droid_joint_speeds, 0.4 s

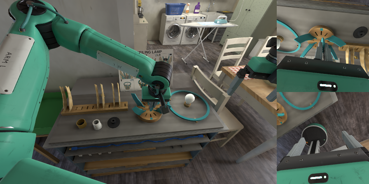R joints 122 56 -101 112 -68 98 -124, 499 -282 337, 0 0 -100, 0 -100 0, 110. L joints 116 20 -113 117 -87 73 107, 500 39 193, 24 8 -97, -25 97 2, 4. Torso joints 666. Base. Head 14 42. Camera 136 17 604, 72 18 -67, 24 -97 0

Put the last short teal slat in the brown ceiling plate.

[0.00, 0.01, 0.00, 0.00, 0.00, 0.00, 0.00, 0.00, -0.08, -0.11, -0.04, -0.04, -0.07, -0.01, 0.21, 1.00, 0.000, 0.000, 0.000, 0.000, 0.00, 0.00]
